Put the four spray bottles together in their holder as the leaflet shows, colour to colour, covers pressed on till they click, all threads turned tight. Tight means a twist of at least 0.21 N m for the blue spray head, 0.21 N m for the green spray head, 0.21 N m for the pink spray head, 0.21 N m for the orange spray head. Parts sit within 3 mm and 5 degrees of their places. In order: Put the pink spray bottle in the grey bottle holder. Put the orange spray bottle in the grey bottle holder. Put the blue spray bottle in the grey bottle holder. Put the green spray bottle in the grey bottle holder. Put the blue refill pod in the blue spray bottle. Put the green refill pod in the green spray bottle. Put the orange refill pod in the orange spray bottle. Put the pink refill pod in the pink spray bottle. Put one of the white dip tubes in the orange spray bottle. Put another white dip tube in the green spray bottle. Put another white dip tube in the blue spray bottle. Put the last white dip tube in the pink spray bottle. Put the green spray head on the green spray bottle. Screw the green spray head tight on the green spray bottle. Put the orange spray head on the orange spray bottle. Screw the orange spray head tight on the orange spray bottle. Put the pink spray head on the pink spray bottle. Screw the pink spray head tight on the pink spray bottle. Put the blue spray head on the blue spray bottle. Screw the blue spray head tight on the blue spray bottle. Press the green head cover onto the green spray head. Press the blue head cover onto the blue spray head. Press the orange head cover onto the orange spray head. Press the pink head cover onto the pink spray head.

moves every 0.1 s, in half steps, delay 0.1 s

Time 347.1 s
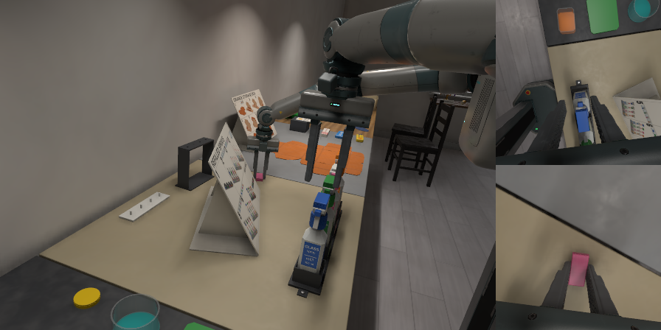C521 R524639579500600500600500498028e601534576 L543565406500600500407500536045e566491323

R520400465502504499500e511414536
R535386435503506497500
R553390401501510493500
R565400378502512490500
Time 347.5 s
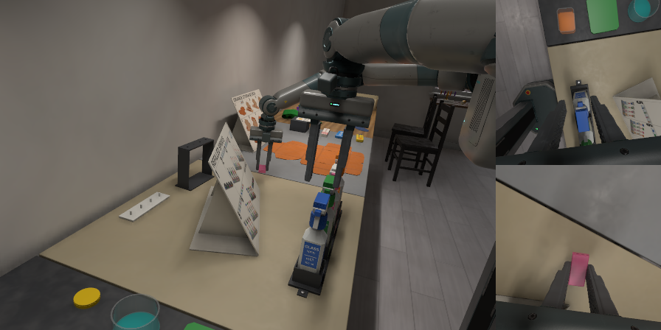C521 R528624571501600501600499495028e604519582 L543565406500600500407500536045e566491323

R571410365502514490500
R575414359502516490500
R574416357502516490500
R576416357502516490500
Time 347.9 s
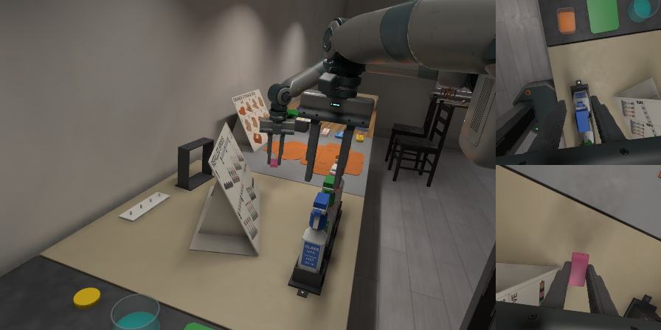C521 R538610551505600503599495487028e604506583 L543565405500600500407500536045e566491323

R575416355502516490500e473432462
R575416355502516490500
R573418356502514488500
R575418355502514488500
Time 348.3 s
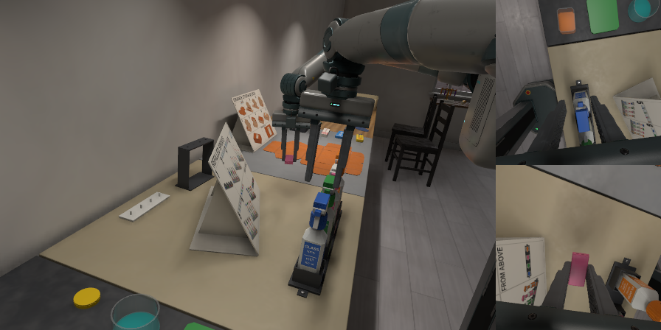C521 R549598529510599504597491479028e601495578 L543565405500600500407500536045e566491323

R574418357502514488500
R576416357501516491500e463444429
R576416357501516491500e466440425
R576418357500516489500
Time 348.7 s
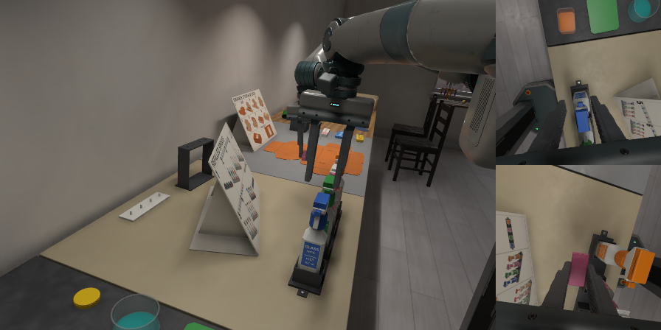C521 R560585507515599504595487471028e596486568 L543565406500600500407500536045e566491324

R575422359500516489500
R569434366500514489500
R555472396
R539508429500508496500
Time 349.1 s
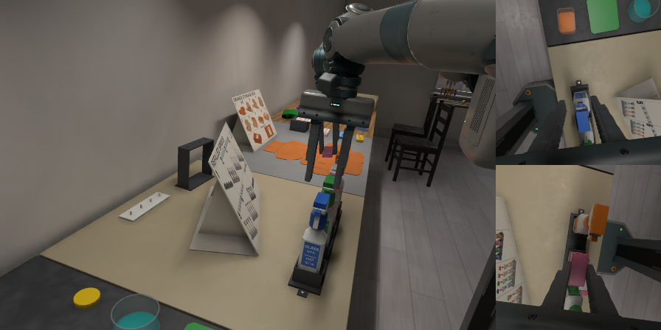C521 R570575486520598503592483464028e591479556 L543565405500600500407500536045e565491324

R525524461
R513520484
hold
hold
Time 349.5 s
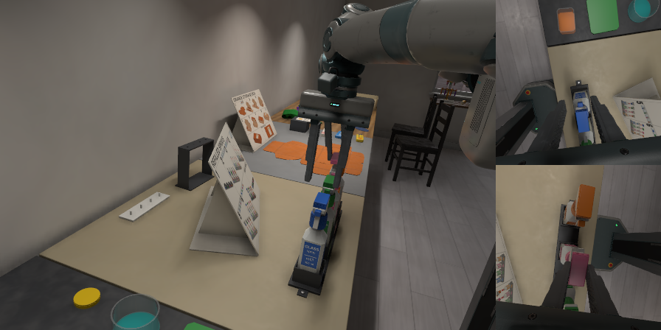C521 R572578481521598503591481462028e589481552 L543565406500600500407500536045e565491324

hold
hold
R503506501500502500500
R502514504
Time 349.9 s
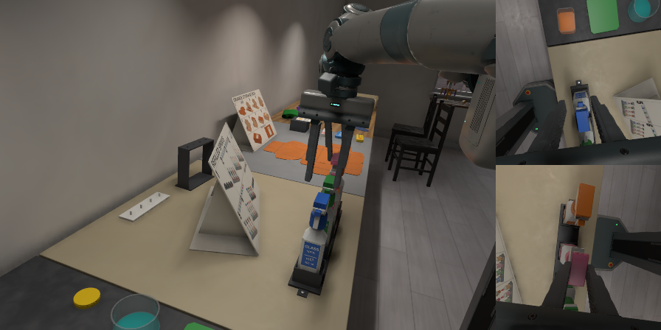C521 R572578481521598503591482462028e588481552 L543565405500600500407500536045e566491324

R502518504
R502518504500502500500
R503516503
R503512503
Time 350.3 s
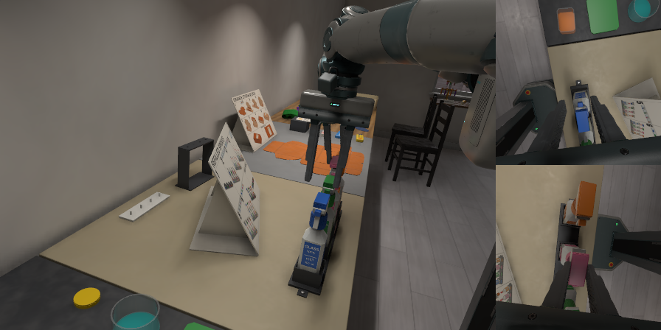C521 R572581481521598503590481461028e588483552 L543565406500600500407500536045e565491324

R508508503
R513504505500500504500
R513502505498500512500e508486509
R511502504496498521500e513478514
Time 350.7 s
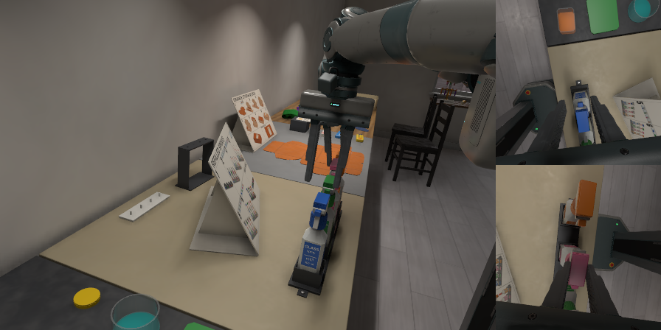C521 R573583482520598503590483461028e588483553 L543565405500600500407500536045e565491324

R506504504497498528500e514472512
R504504500496498530500
R502504499496498526500
R499504498497500519500
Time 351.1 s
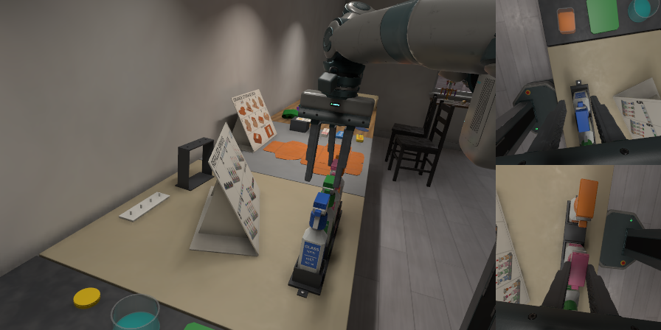C521 R574584482505600501592496462028e590478555 L543565406500600500407500536045e565491324

R500504500498500512500
hold
hold
R503498501
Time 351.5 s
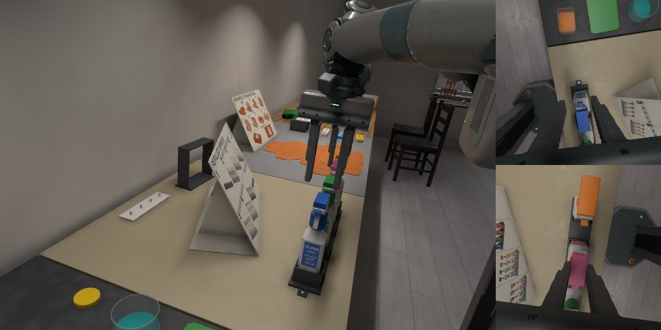C521 R573584482500600500593500462028e591478555 L543565405500600500407500536045e565491324

hold
hold
hold
R503504501
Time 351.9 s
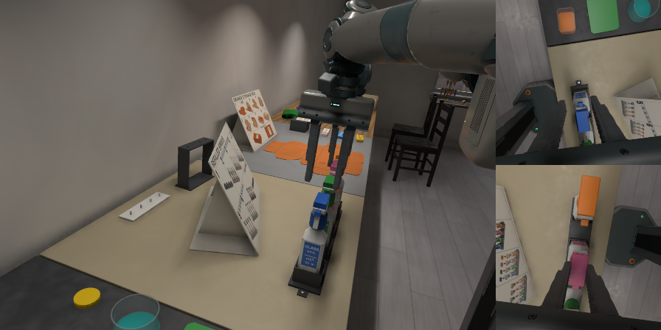C521 R573584482500600500593500462028e591478555 L543565405500600500407500536045e565491324

R503510501
R503516501
R503520501
R503526503
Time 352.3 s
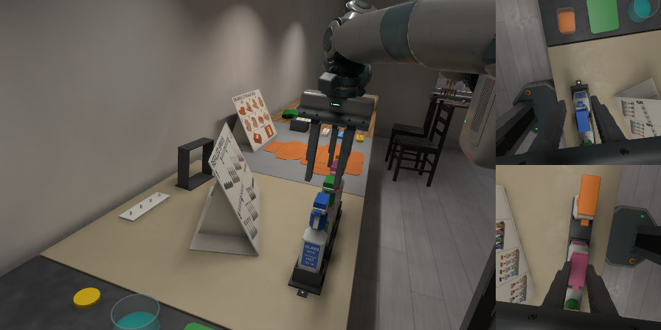C521 R573585481500600500593500462028e591478555 L543565405500600500407500536045e565491324

R503530503
R503530503
R503526503
R503516503
R503504503
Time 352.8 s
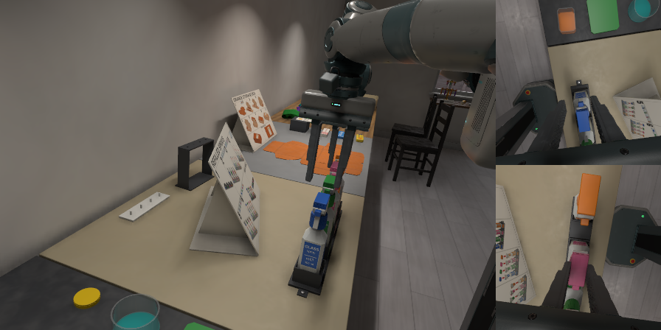C521 R573585481500600500593500462028e590479555 L543565405500600500407500536045e565491324

R503502503
hold
hold
R505502502
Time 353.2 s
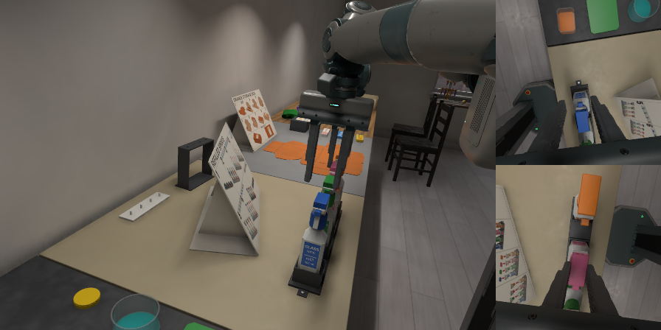C521 R573585481500600500593500462028e591479555 L543565406500600500407500536045e565491324

hold
hold
R503498501
hold
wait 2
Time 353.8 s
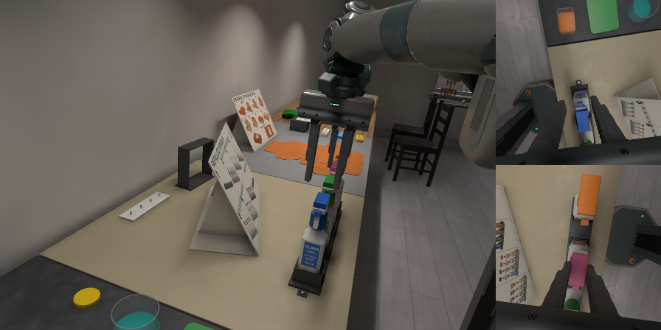C521 R573585481500600500593500462028e591479555 L543565405500600500407500536045e565491324

R503498501500500500517
hold
hold
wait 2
R503480503
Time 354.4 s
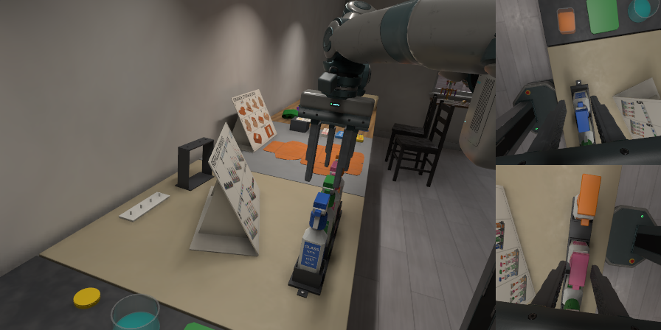C521 R573585481500600500593500462045e591479555 L543565405500600500407500536045e565491324

R506456504500500500507
R509426516
R516404532500500500514
R526404556
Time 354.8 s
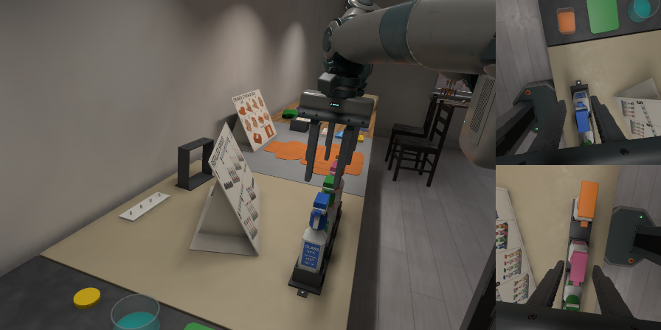C521 R574576483500600500593500462064e594473558 L543565405500600500407500536045e566491324

R533414577500500500506e569450575
R537436582e569462575
R532456574
R524472551
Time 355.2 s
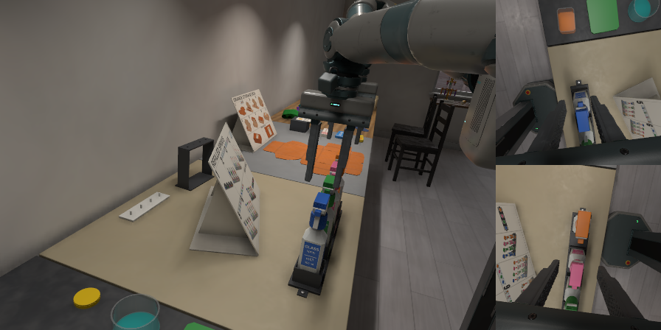C521 R578565494500600500593500462070e604466569 L543565406500600500407500536045e565491324

hold
hold
R504498505
hold
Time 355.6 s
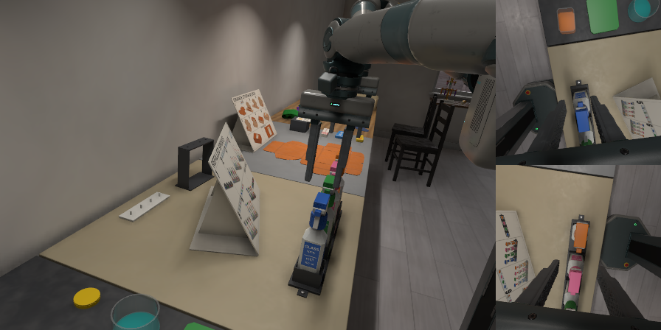C521 R579563498500600500593500462070e607465572 L543565405500600500407500536045e566491323

hold
hold
hold
hold
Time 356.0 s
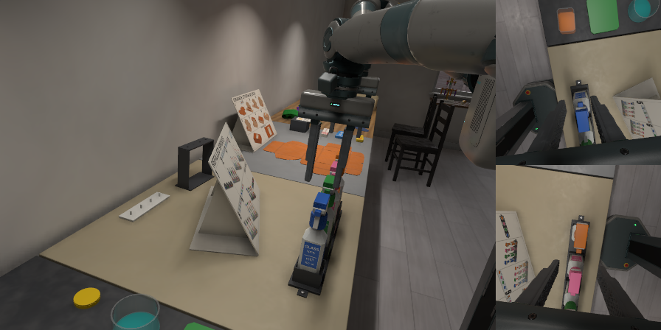C521 R580563498500600500593500462070e607465572 L543565406500600500407500536045e566491324

hold
hold
hold
hold
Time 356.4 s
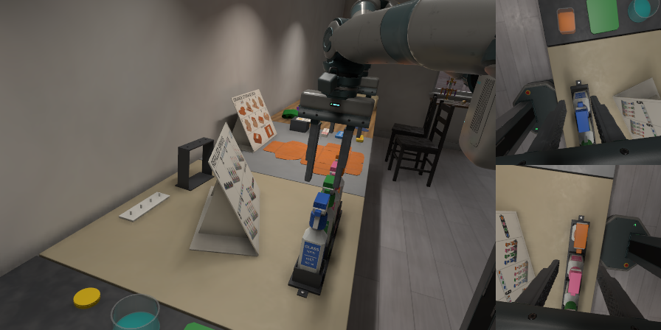C521 R580563498500600500593500462070e607465572 L543565405500600500407500536045e566491324

hold
hold
hold
hold
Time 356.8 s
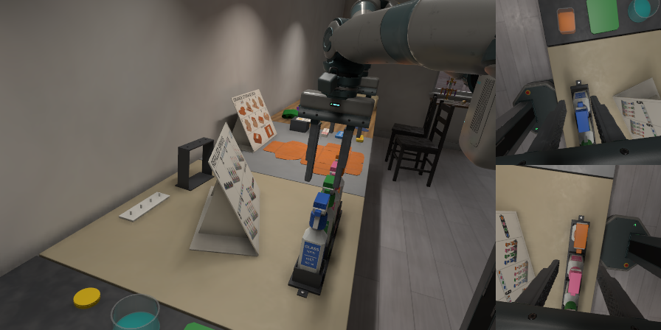C521 R580563498500600500593500462070e607465572 L543565405500600500407500536045e566491324

done
